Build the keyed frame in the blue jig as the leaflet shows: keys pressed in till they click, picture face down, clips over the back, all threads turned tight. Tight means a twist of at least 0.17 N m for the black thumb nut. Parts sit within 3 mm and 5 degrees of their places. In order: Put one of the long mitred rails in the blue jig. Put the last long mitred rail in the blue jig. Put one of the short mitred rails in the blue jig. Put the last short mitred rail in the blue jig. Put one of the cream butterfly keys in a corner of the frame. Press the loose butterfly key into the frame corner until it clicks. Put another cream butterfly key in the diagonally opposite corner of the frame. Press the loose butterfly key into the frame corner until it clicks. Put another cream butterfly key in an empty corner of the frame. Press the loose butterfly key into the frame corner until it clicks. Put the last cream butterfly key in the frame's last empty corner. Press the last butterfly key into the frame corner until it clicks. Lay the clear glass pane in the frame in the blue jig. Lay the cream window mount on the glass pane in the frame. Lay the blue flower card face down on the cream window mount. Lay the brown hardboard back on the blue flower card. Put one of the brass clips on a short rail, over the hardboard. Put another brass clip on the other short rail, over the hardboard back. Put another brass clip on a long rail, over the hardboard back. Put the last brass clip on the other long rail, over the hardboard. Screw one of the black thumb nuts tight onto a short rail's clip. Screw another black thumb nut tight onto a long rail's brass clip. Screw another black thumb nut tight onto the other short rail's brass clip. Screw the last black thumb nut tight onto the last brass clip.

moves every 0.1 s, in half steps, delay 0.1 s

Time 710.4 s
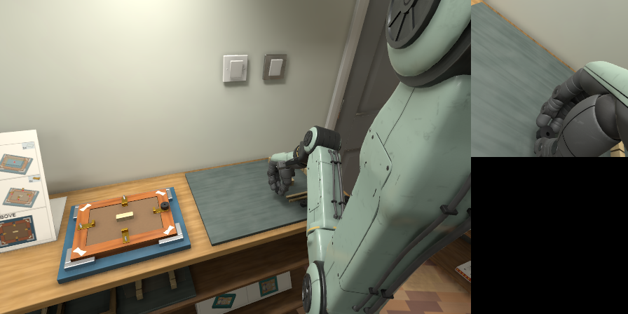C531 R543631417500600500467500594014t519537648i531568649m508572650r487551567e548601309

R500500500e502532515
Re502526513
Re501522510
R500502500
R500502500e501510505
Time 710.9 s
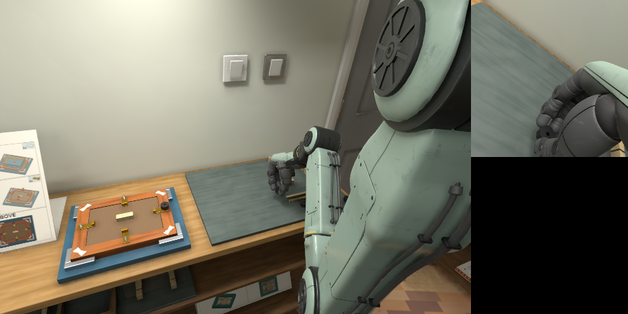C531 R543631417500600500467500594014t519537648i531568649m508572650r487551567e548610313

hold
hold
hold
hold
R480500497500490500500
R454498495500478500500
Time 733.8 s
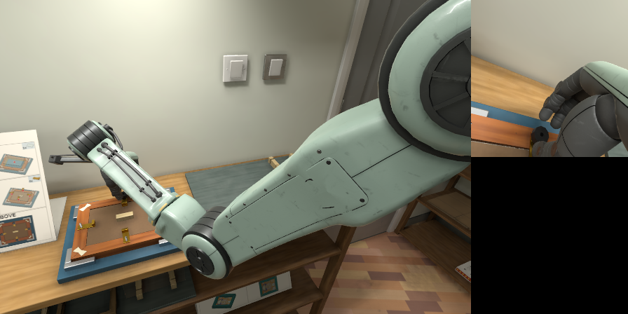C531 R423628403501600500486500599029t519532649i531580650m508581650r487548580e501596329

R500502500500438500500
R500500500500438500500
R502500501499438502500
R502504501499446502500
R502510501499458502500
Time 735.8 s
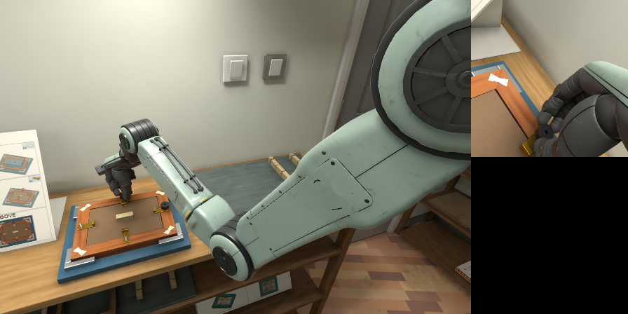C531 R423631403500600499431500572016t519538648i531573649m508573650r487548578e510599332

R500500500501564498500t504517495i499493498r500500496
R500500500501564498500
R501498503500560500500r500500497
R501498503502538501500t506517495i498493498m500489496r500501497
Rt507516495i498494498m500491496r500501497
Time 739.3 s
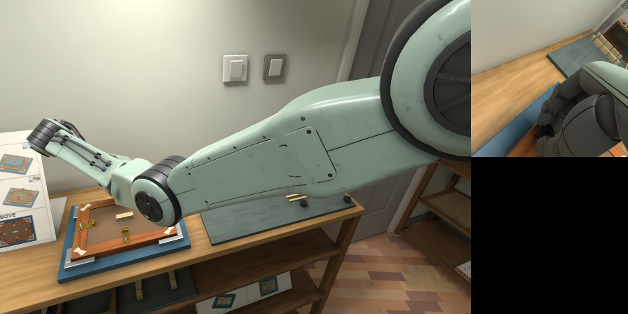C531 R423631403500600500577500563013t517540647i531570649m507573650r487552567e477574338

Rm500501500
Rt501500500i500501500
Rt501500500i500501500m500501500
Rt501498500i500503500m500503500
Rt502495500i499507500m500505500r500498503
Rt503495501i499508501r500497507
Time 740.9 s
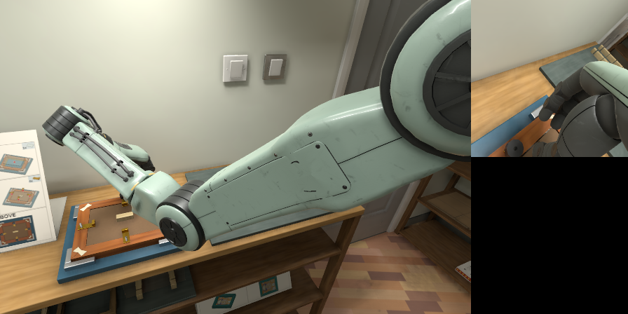C531 R433622404497600502569500572029t519532649i531580650m508580650r487549579e488586335

R605502508495474492500
R610502508498472496500
R611500510501470498500
R617500508501468498500
R625502511499466497500
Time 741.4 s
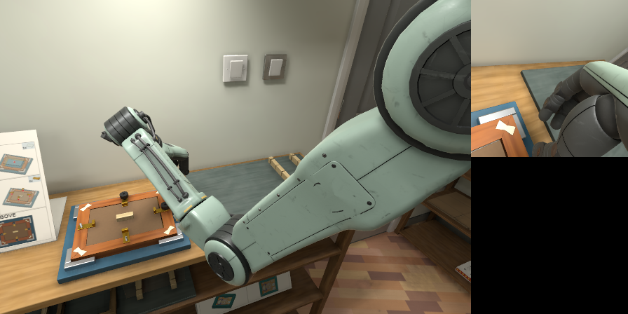C531 R460621406499600500549500587029t519532649i531580650m508580650r487549579e510601329

R629502511500464500500
R630500509500462500500
R621500509501466498500
R610500508501470498500
R602502509501470498500
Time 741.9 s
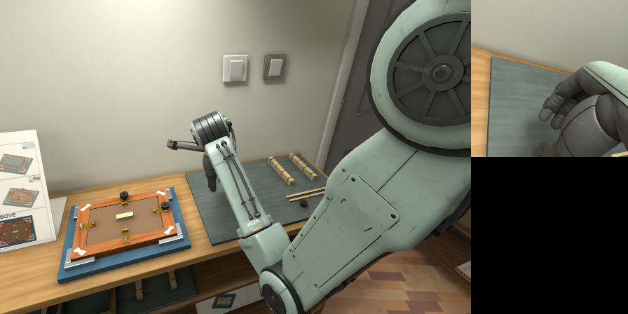C531 R495621409499600500517500599029t519532649i531580650m508580650r487549579e534609318

R598502508501472498500
R595500506501474498500
R594500508501474498500
R594500508501474498500
R592500507498474499500
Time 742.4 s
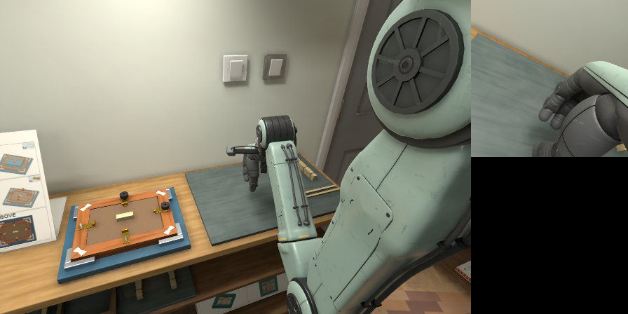C531 R522621411499600500490500599029t519532649i531580650m508580650r487549579e544611311

R594500508498474499500
R596502507501474498500
R598502508501472498500
R604500507498470499500
R610498508498470499500
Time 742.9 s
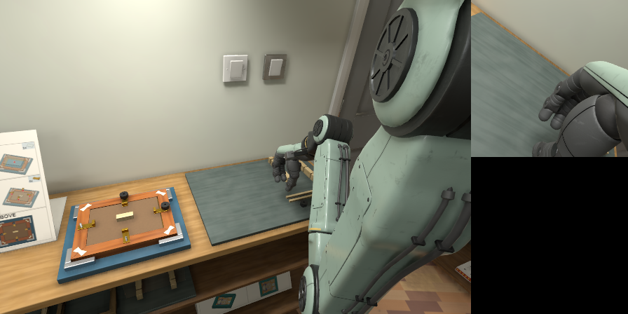C531 R551621413499600500462499592029t519532649i531580650m508580650r487549579e552610318

R618500511499468497500
R626500512499464497500
R632500510500462500500
R632500510500464500500
R625504511499466497500
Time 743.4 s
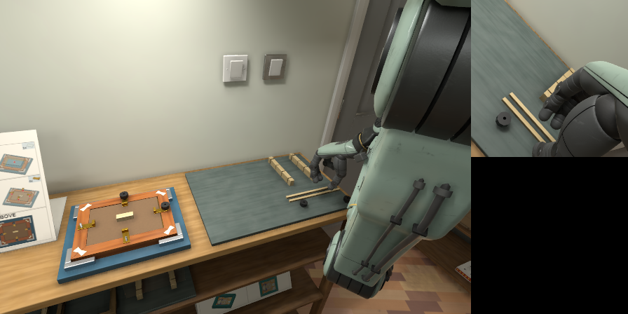C531 R581621416499600500436499577029t519532649i531580650m508580650r487549579e566605331

R614512509500468496500
R587522507501474498500
R556528504498482499500
R527522502498490499500
R507508500499496497500
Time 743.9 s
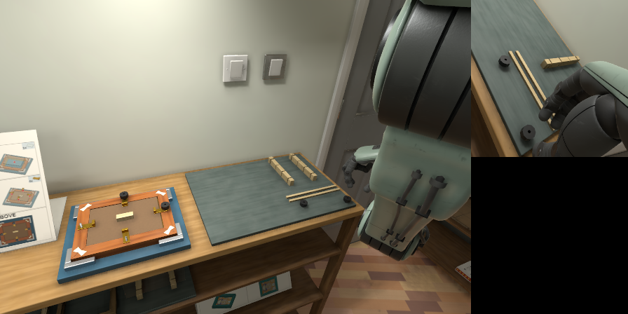C531 R609627418499600500417499556029t519532649i531580650m508580650r487549579e584594343

R498502499
hold
hold
hold
R482512503
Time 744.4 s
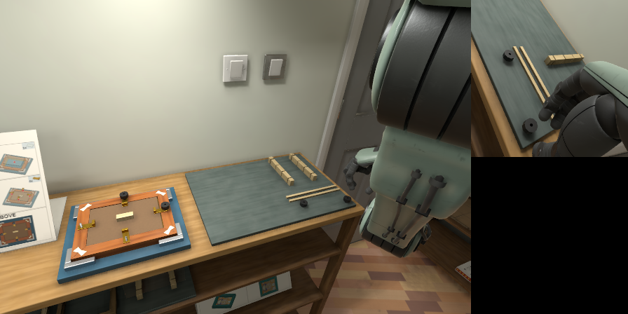C531 R609627418500600500417500556029t519532649i531580650m508580650r487549579e584594343

R465526507
R465536507
R476540504
R490540501
R499532502
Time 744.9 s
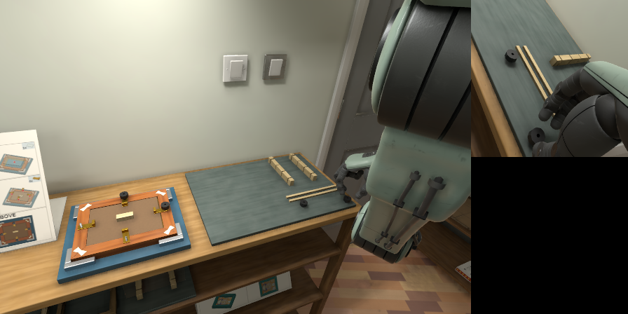C531 R603636419500600500417500556029t519532649i531580650m508580650r487549579e579597341

R500518500
R498506499
hold
R500500500
Rt501502500i500498500m500498500
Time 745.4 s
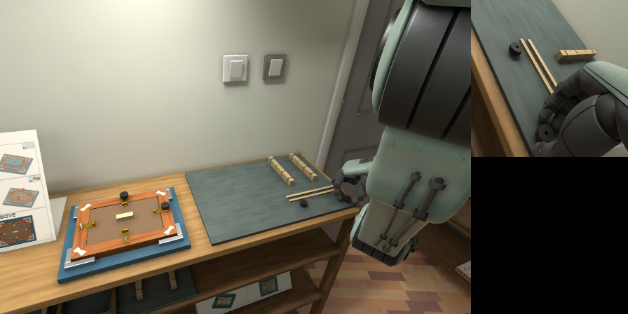C531 R603639419500600500417500556029t519532649i531580650m508580650r487549579e579598340

Rt501505500i500494500m500495500
Rt500505500
Rt500505500i500494500m500495500
Rt500504500i500494500m500495500
Rt500499500i500499500m500495500
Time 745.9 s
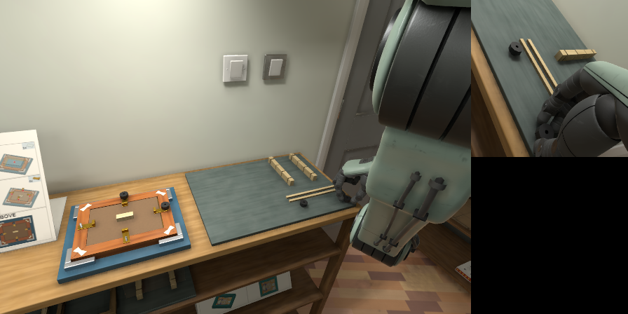C531 R603639419500600500417500556018t519536649i531574651m508574650r487549579e579598340

Rm500498500
Rt501509498i499495499m500498499r500500499
Rt501516496i499492498m500497498r500500496
Rt501514497
R500498500t501513496i498492497m500495497r500500496
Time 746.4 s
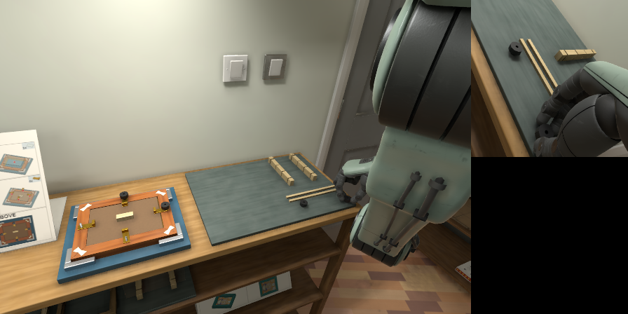C531 R603639419500600500417500556015t519538649i531572651m508572650r487549577e579598340

R500484500r500500497
R500470500r500500497
R500466500r500501497
R500468500
R500480500r500501497
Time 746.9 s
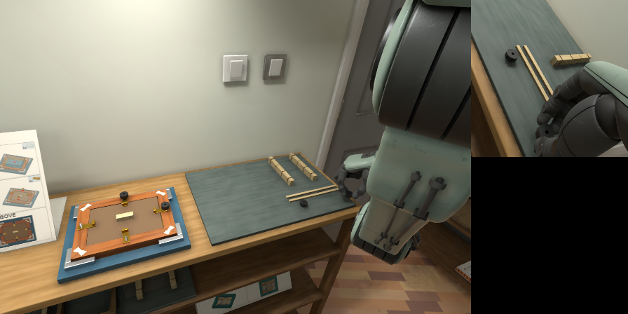C531 R603633419500600500417500556015t519538648i531572650m508571649r487549572e579597341

hold
Rm500496499r500501497
hold
R496500500
R477498495500494500500
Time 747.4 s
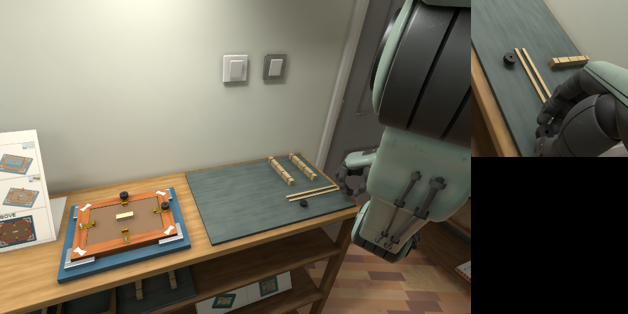C531 R603632419500600500417500556015t519538648i531572650m508572650r487551568e580597342

R451498489500488500500
R418496480504484498500t501513497m500495498r500501499
R394496475508480498500i499491497
R380496471510478499500t501515496m500494497
R376496469510478499500t501516495i498490497m500493497
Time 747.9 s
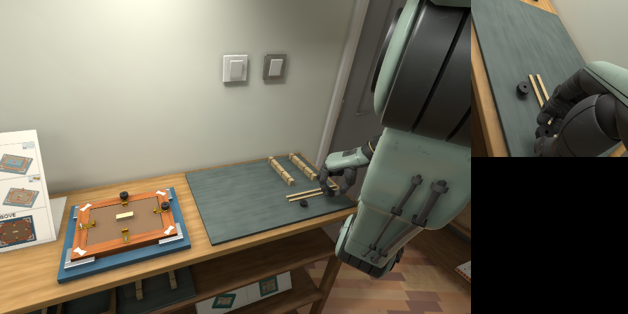C531 R583631415502600504410499544015t519538649i531572650m508572650r487552567e571602337

R376496469509476501500t501518495i498490497
R375496470506474501500
R375496470505472503500i498489496
R375496470503472502500
R375496470501470503500
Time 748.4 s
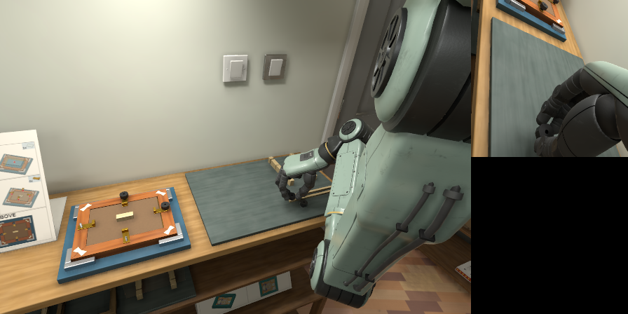C531 R549629407500599512402498521014t519539649i531572650m508572650r487552567e556608326

R376494473501470503500
R377494474500470504500
R376496473498468503500
R376496473498466503500
R375494475496466502500
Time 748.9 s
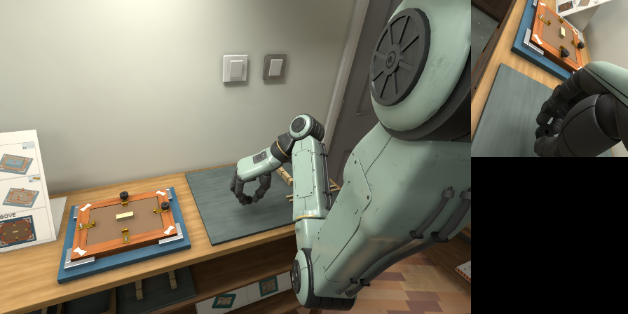C531 R514628399497599511400498492014t519538649i531571650m508572649r487552567e547609323

R373494474496466502500
R373494474496466502500
R375494475496466502500
R375494475496466500500
R373494474496466500500t503518494
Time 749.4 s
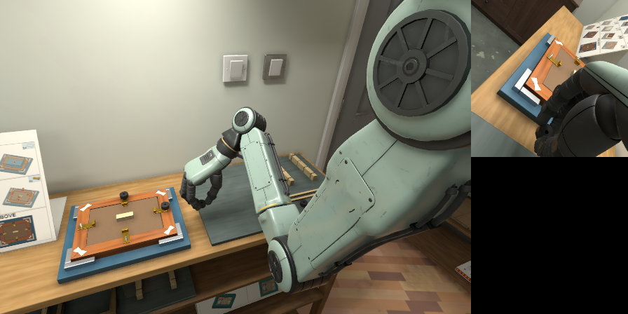C531 R480627391494600506408497461014t519538649i531571650m508572649r487552567e537607330

R372494476497466498500
R372494476495464497500
R373494474495464497500
R381494476496464495500
R389494479494466494500
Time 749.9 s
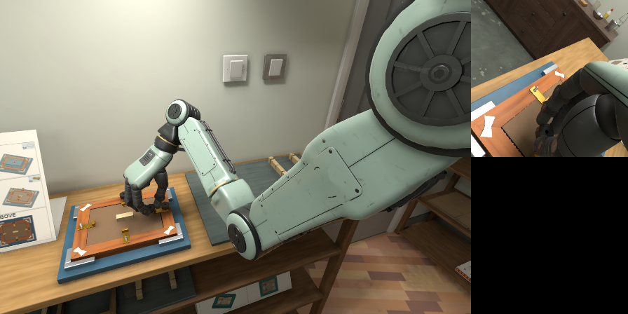C531 R446625384498600501426499433014t520539648i531572650m508572649r487552567e517598342

R395492480493468496500
R404494481497472498500
R408494481498476499500
R419496483500480500500
R431496486500482500500
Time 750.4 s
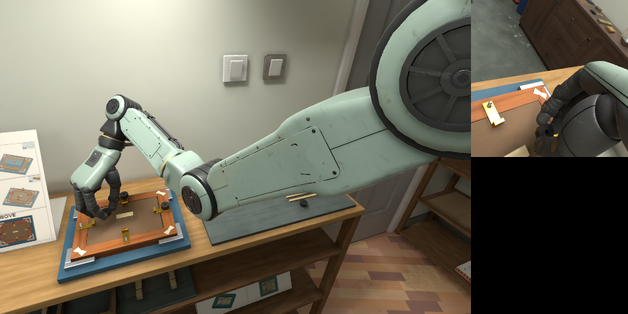C531 R419624378503600497447499415014t520539648i531572650m508572649r487552567e494581350

R437500487499484502500
R441500490501486503500
R451506491502488501500
R462512493502490501500
R475510494501492503500
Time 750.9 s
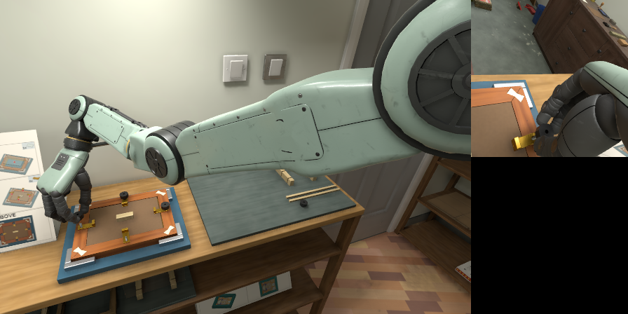C531 R404625374504600497460499409014t520539648i531572650m508572649r487552567e478563354

hold
R500500500500500500500
R502500501
hold
Rt501517495
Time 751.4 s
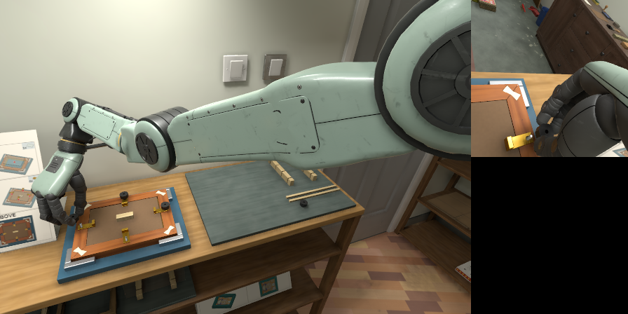C531 R402626374504600497462499408014t520539648i531572650m508572649r487552567e474557355

R504500500
R516502500501500503500
R519504500
R514506499501500503500
R507506500
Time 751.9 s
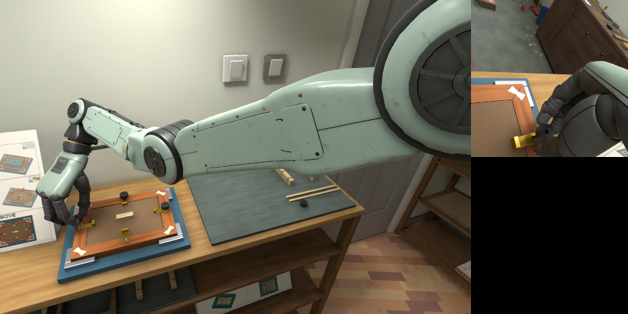C531 R404627374502600498462499408014t520539649i531572650m508572649r487552567e477563353

R503510499
R500508500
hold
hold
R501506498
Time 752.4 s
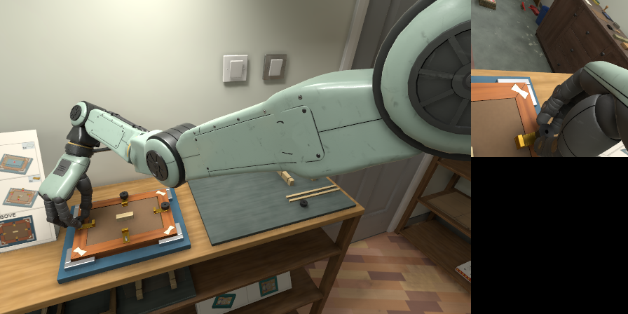C531 R405629374502600498462499408014t520539649i531572650m508572649r487552567e478564353

R500512500500504500500
R500510500500520500500
R500504500500536500500
R500500500500542500500
R500500500499530502500
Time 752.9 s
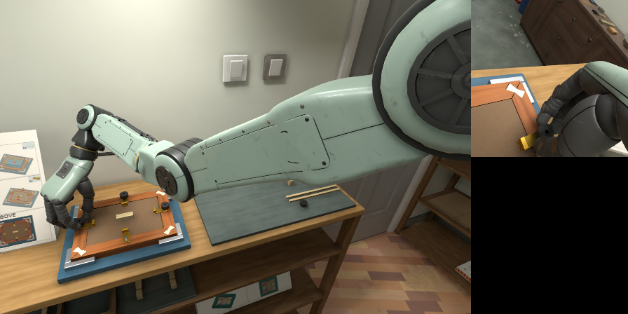C531 R405630374502600497446499416014t519539649i531572650m508572650r487552567e482571351

hold
R500502500500502500500
hold
Rt502515496i498491497m499494498
R498500499t501506498i499496499m500497499
R496498495502500501500t500499500i500501500m501500500
